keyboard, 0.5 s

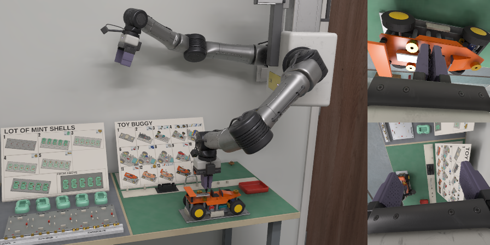R -236 163 1558, -29 95 -12, -37 0 93, 94. L 99 607 1403, 0 100 0, 96 0 29, 6. Base. Camera 1496, 1 25 97, 100 -2 0

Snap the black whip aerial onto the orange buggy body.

L> f8 x6
